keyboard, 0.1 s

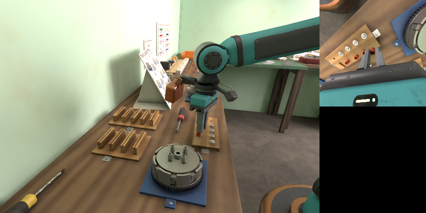R 142 305 546, 0 100 1, -58 0 -81, 16. Camera 371, 0 39 92, 100 -1 0

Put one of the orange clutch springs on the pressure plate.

> a13 r11 s18 q8 x15
